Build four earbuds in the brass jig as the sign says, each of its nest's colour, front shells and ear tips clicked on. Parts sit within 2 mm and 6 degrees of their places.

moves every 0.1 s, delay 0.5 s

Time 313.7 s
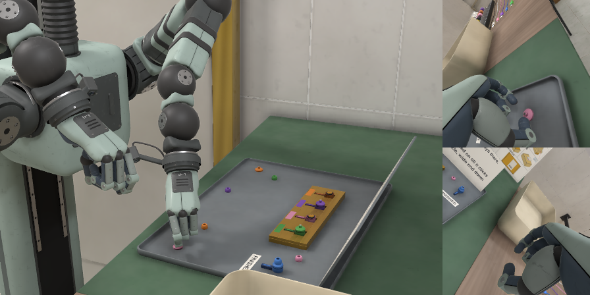C522 R460598445500600500583500444010t514523590i514556592m506536562r492534555e375554458 L480636479500600500491501600014t514479591i514442591m505464562r492466555e495550562

L500508501t500499500i500500501m500500501r500500501
L500506501t500499500i500502500m500500499r500500499
Lt500501500i500501500m500500501r500500501
Lt500500499
Lt500498499i500503499m500500499r500500499
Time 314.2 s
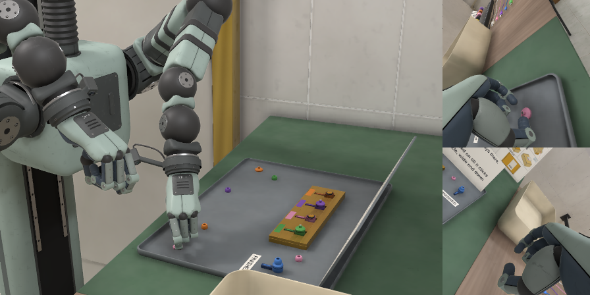C522 R460598445500600500583500444010t514523590i514556592m506536562r492534555e375554458 L481637479500600500491500600012t514478590i514443591m505464562r492466555e495551562

Lt500498500i500503500m500500501r500500501
Lt500496501i500504501
Li500504501m500500501r500500501
Li500505500
Lt500498500
Lt501500499i501502499r500500499
Lt501498498i501504498m500500498r500500497
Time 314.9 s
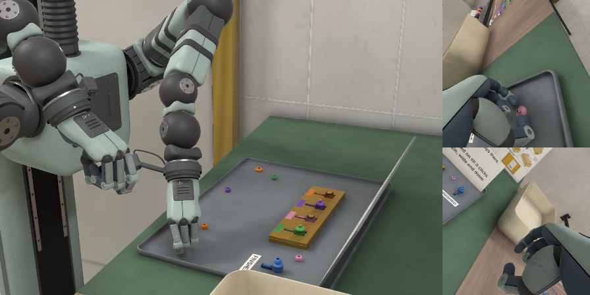C522 R460598445500600500583500444010t514523590i514556592m506536562r492534555e375554458 L481640479500600499491501600008t514476590i515446591m505464561r492466555e496552561

Lm500500497
L499498501t500496498i500504498
L499496501m500500497r500500498
L499494501m500500497r500500498
L500492501r500500498
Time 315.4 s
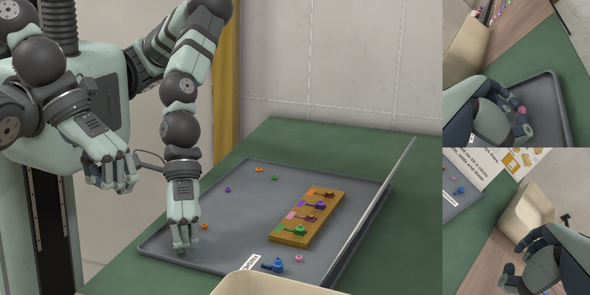C522 R460598445500600500583500444010t514523590i514556592m506536562r492534555e375554458 L481639479500600499491501600005t514474591i515449592m505464562r492466556e496552561

L500494501
L500497501m500500498r500499498
hold
hold
L510497505500498500500
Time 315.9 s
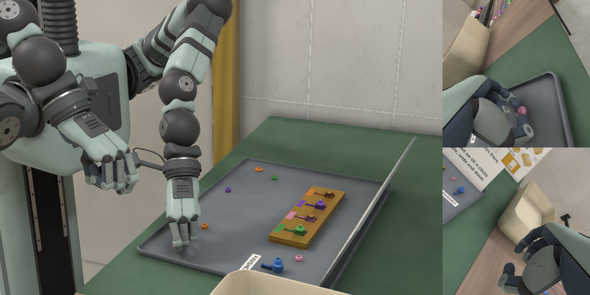C522 R460598445500600500583500444010t514523590i514556592m506536562r492534555e375554458 L480638479500600500491500600005t514474590i515450592m505464558r492466552e495551561

L521496508500496500500
L533494512500494500500
L541494515500493500500e517501518
L546493516500492500500e518502520
L547495516500492500500
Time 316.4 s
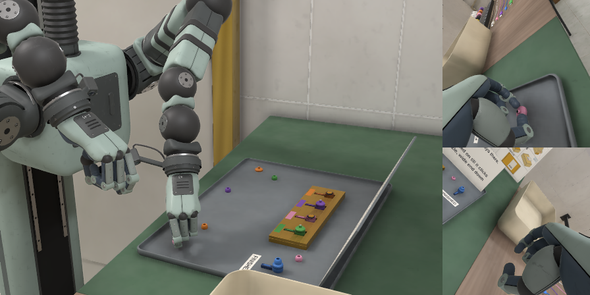C522 R460598445500600500583500444010t514523590i514556592m506536562r492534555e375554458 L481637479500600500491500600005t514474590i515450592m505464555r492465549e495550562

L546495515500492499500
L546496515500492499500
L546497516500492500500
L545498516500492500500
L543498515500493500500
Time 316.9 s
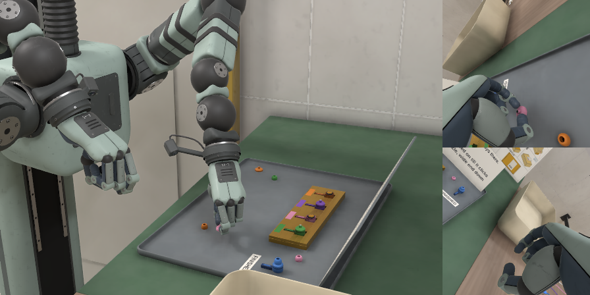C522 R461598445500600500583500444010t514523590i514556592m506536562r492534555e375555459 L502634486500600500478500598005t514474590i515450592m505464555r492465549e502550570

L538499513500493500500
L530500511500494499500
L520500508500496499500
L511499504
hold
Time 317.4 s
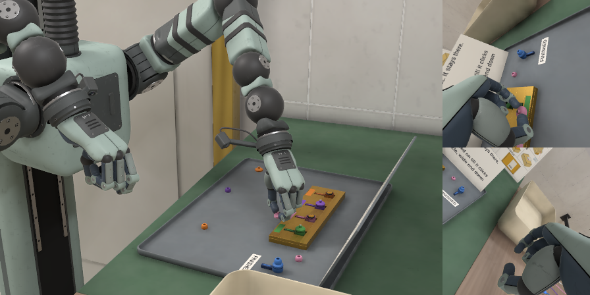C522 R460598445500600500583500444010t514523590i514556592m506536562r492534555e375555458 L527632493501600500464500593005t514474590i515450592m505464555r492465549e509551579

hold
L499499501
hold
hold
L500501501
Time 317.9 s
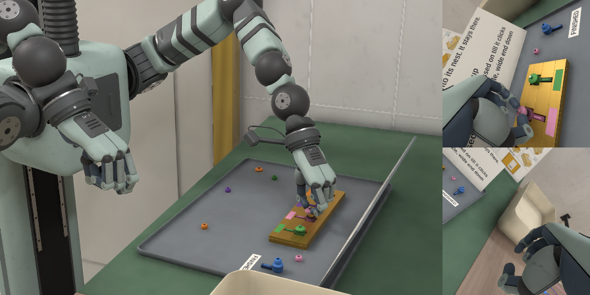C522 R460598445500600500583500444010t514523590i514556592m506536562r492534555e375555458 L539632497501600500457501590005t514474590i515450592m505464555r492465549e512553581

L501503501
L501503501
L501502501
L501502500
L501501500
L500501501
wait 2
